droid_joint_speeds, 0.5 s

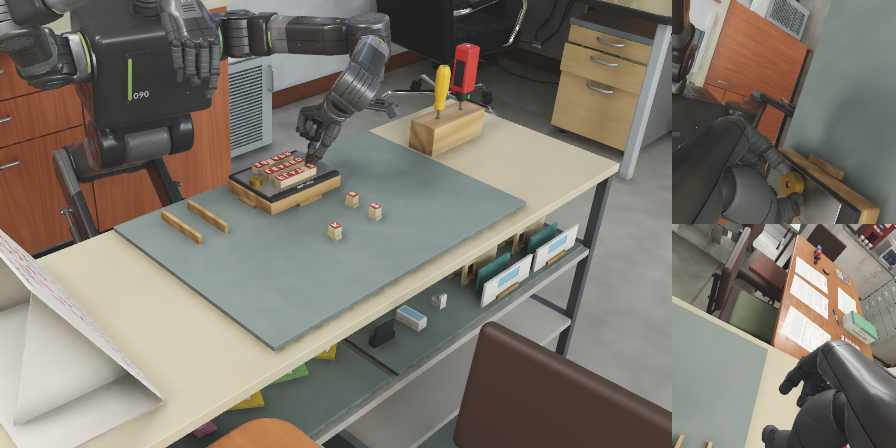R joints 139 23 -86 72 87 -92 49, 609 -102 323, 0 0 -100, 100 0 0, 21, tips 15 22 124, 15 72 126, 6 43 74, -10 40 66, -22 39 60. L joints 115 38 -98 82 132 -115 -154, 472 198 64, -11 -33 -94, 95 -31 0, 9, tips 16 -30 124, 15 -64 125, 6 -45 62, -10 -42 56, -22 -42 51. Torso joints 126. Base. Camera 1717 -582 793, -71 48 -52, 54 84 4

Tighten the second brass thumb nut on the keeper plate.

[0.00, 0.00, 0.00, 0.00, 0.00, 0.00, 0.00, 0.77, 0.000, 0.000, 0.000, 0.000, 0.000, 0.000, 0.000, 0.000, 0.000, 0.000, 0.000, 0.000, 0.000, 0.000, 0.000, 0.04, 0.05, 0.03, 0.01, 0.10, 0.03, 0.18, 0.85, 0.001, 0.035, 0.009, -0.003, -0.032, 0.008, 0.000, 0.000, 0.000, 0.000, 0.004, 0.000, 0.000, 0.000, 0.000, 0.000, 0.000, 0.000, 0.000]
